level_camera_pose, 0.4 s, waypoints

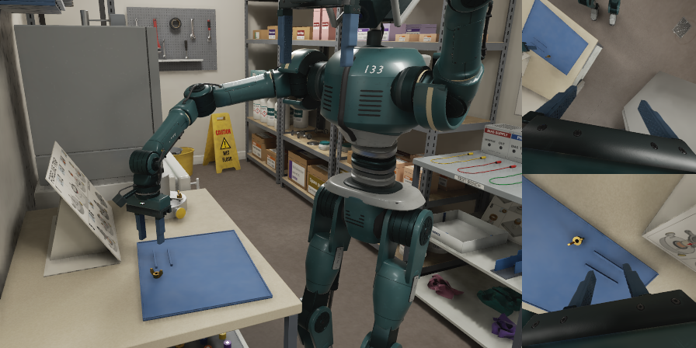R -293 512 1038, 1 100 1, -91 0 41, 49. L 84 30 694, 0 100 0, 71 0 -71, 110. Base. Camera 594, 0 31 95, 100 0 0
R427628510501600501409500541049 L521508423500600500571500429110 B500500500

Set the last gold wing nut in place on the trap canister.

R435632491499600499404500528050
